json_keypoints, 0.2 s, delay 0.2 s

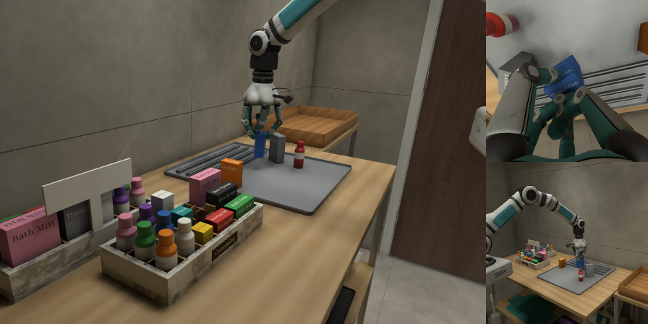R 660 -227 111, 0 0 -100, 98 19 0, 25, tips 0 -24 147, -21 7 91, 11 15 147, -11 15 147, 14 4 118. Base. Camera 377 707 354, 32 -89 -32, -94 -35 5
{"arm": {"points": [659.4, -226.4, 231.5, 637.6, -231.2, 111.5, 681.7, -222.5, 111.5], "thumb": [0.0, -24.4, 146.7], "index": [-20.6, 7.3, 91.5], "middle": [11.0, 15.1, 146.9], "ring": [-10.6, 14.9, 146.8], "little": [13.8, 4.5, 117.8]}, "base": [0.0, 0.0, 0.000]}

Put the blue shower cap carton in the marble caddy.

{"arm": {"points": [658.9, -218.7, 249.1, 644.3, -222.6, 129.1, 673.4, -215.4, 129.1], "thumb": [0.0, -17.0, 143.4], "index": [-20.6, 6.1, 93.7], "middle": [8.1, 8.8, 143.9], "ring": [-8.2, 10.3, 144.7], "little": [16.9, 5.4, 113.6]}}
